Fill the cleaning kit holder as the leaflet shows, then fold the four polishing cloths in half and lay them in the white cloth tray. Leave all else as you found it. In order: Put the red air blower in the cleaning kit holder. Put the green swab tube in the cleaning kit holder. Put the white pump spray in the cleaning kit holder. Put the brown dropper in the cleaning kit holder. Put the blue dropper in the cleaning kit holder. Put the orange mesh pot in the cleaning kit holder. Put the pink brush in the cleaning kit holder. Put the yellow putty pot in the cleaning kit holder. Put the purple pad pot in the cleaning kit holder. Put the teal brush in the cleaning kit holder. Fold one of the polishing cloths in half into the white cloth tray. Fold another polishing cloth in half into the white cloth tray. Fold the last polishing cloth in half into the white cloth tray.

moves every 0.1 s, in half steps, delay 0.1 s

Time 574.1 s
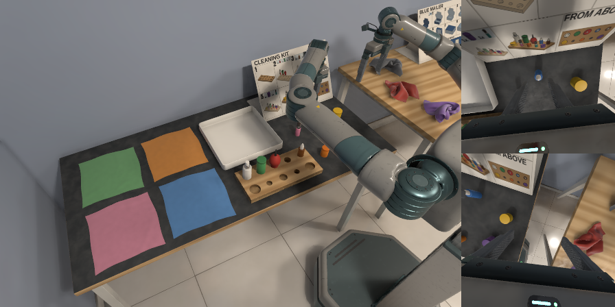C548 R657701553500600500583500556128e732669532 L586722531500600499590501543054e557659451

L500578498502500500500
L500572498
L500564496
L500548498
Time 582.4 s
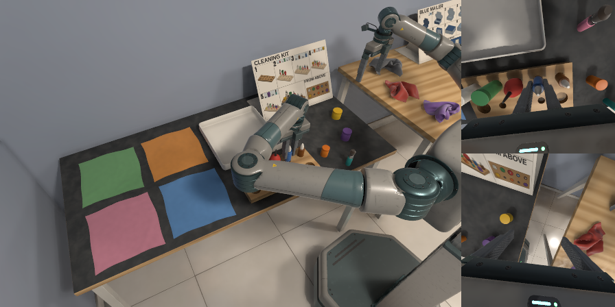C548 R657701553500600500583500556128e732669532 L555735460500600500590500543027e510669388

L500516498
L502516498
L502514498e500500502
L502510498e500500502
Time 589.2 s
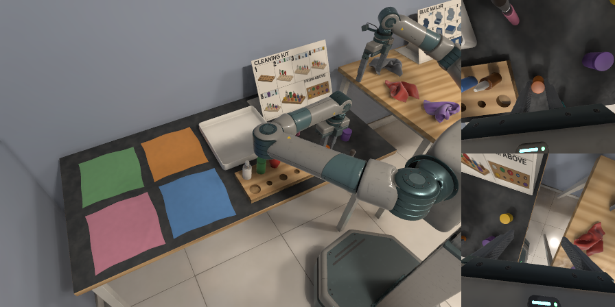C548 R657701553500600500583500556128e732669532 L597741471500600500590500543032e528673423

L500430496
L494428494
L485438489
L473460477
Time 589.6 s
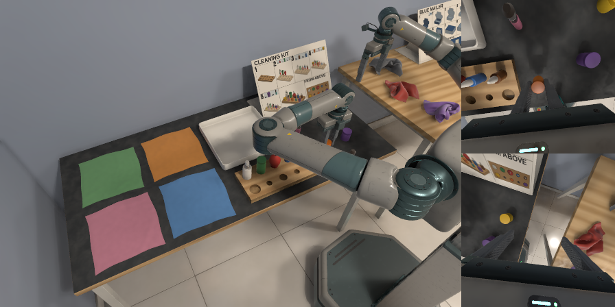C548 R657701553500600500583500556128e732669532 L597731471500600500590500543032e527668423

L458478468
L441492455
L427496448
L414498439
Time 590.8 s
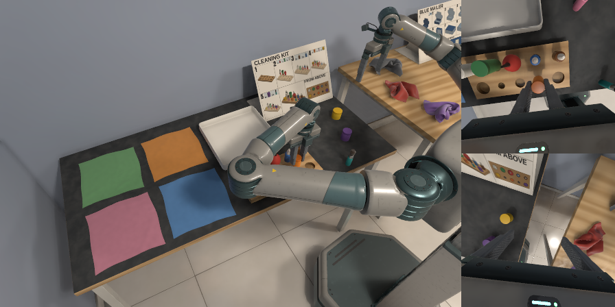C548 R657701553500600500583500556128e732669532 L559728445501600500590499543032e508664379

L435524452
L452534465
L467536476
L483526485
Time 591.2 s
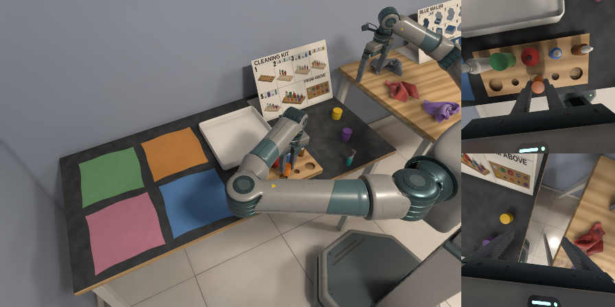C548 R657701553500600500583500556128e732669532 L548732437500600500590500543032e506666363

hold
L498504496
hold
hold
hold
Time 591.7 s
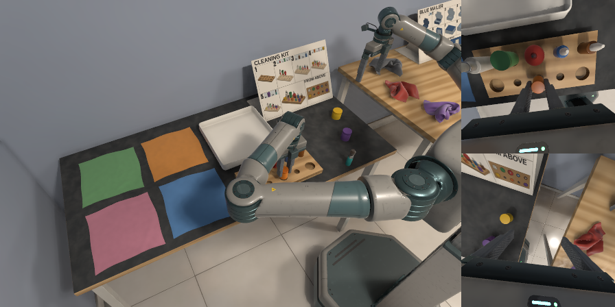C548 R657701553500600500583500556128e731669532 L547734436500600500590500543032e506667362

hold
L502498500e500492506
hold
hold
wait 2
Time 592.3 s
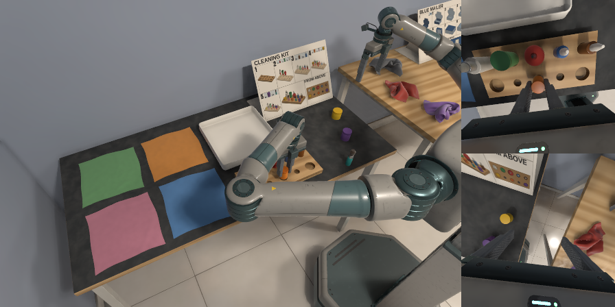C548 R657701553500600500583500556128e732669532 L547734437500600500590500543032e506666362

L502498500
L502500500
L504502500
L502504500
L502508500
L502510498
L502514498
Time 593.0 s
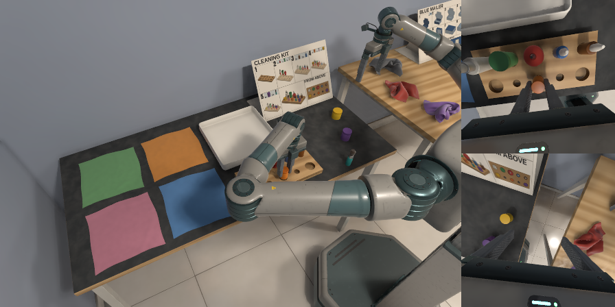C548 R657701553500600500583500556128e732669532 L548735437500600500590500543032e506667363

L502516498
L500516498
L502514498
L502512500
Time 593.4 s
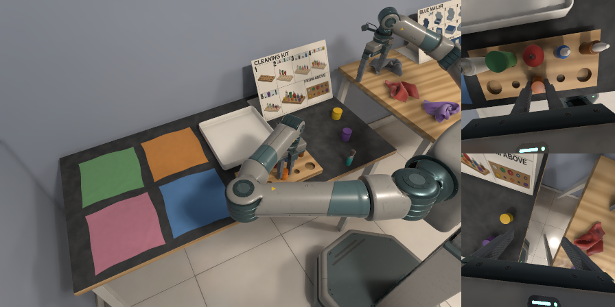C548 R657701553500600500583500556128e732669532 L548738437500600500590500543032e506668363

hold
L500504500
hold
hold
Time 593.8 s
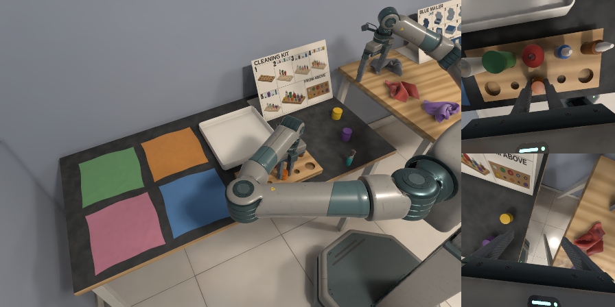C548 R657701553500600500583500556128e732669532 L548739437500600500590500543032e506669363

hold
L500500498500500500515
hold
hold
hold
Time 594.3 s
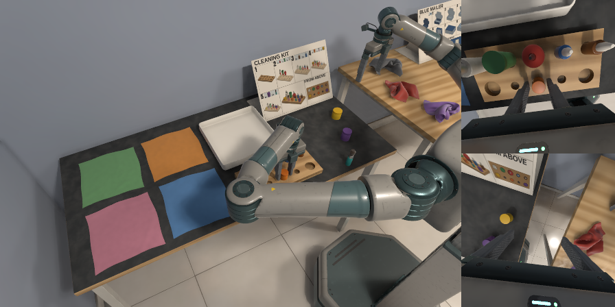C548 R657701553500600500583500556128e732669532 L547739437500600500590500543047e506669363

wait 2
L502484500
L502466500
L502434500
L502410500
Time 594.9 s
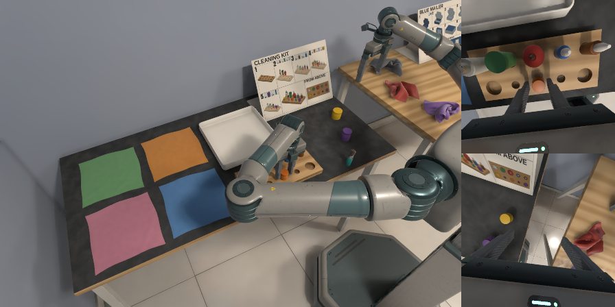C548 R657701553500600500583500556128e732669532 L548737437500600500590500543047e506668363

L504392504
L507388512
L512402527
L518426543500500500503e505460560
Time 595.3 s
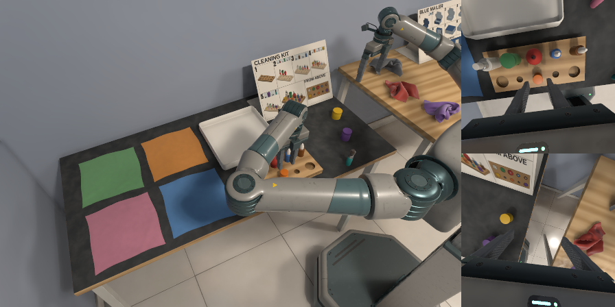C548 R657701553500600500583500556128e732669532 L548719439500600500590500543047e506660365

L526454563
L532476578
L537490596
L540498608
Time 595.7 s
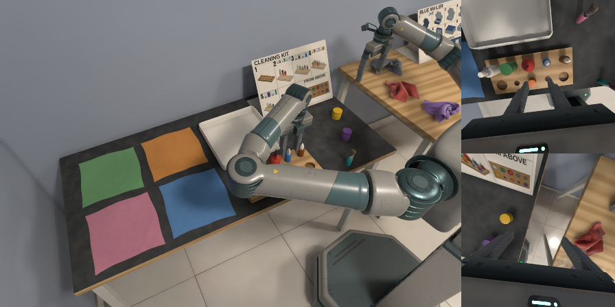C548 R657701553500600500583500556128e732669532 L553713450500600500590500543050e508656379

L545498618
L547500624
L549498627e547494628
L551500627
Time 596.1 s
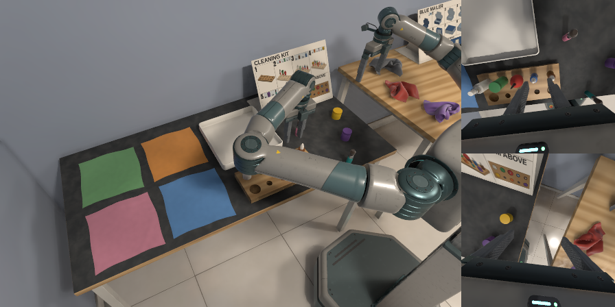C548 R657701553500600500583500556128e732669532 L560713469500600499590500543050e514656399

L549498625
L547498622502500500503
L542498612
L538498600
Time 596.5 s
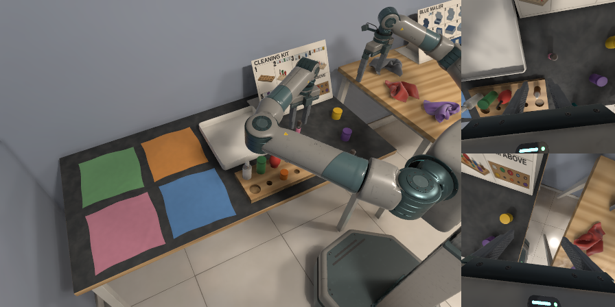C548 R657701553500600500583500556128e732669532 L567713489500600499590500543053e523655417

L533498584
L526498571
L519504551
L512510535
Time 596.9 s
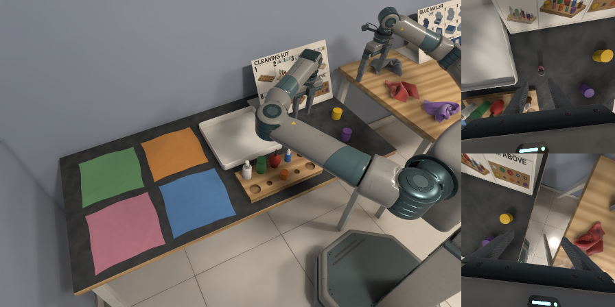C548 R657701553500600500583500556128e732669532 L572713502500600499590500543053e531655428

L507524518
L504536508
L500550500
L500562498
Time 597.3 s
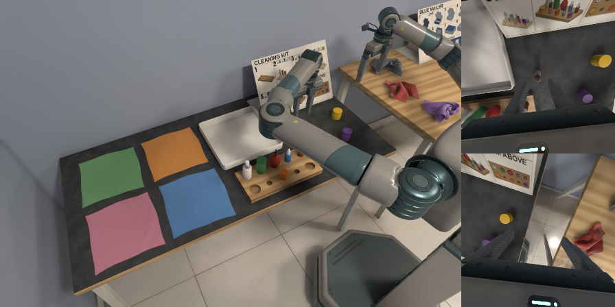C548 R657701553500600500583500556128e732669532 L573717504500600499590500543053e532657430

L498570498
L500574498
L500574498
L500572496
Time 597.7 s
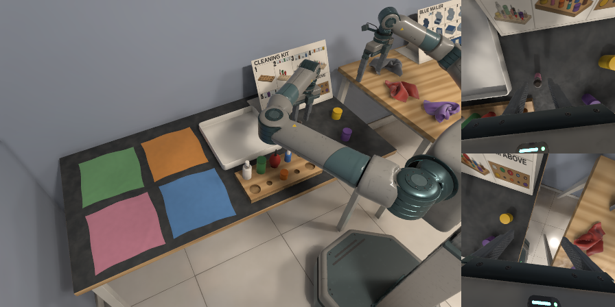C548 R657701553500600500583500556128e732669532 L573730504500600500590500543053e532664430

L500566496
L500556496
L500542498
L500528498
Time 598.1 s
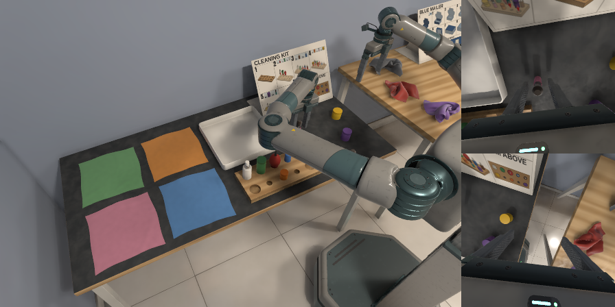C548 R657701553500600500583500556128e732669532 L573739504500600500590500543053e532669429

L500516498
hold
hold
hold
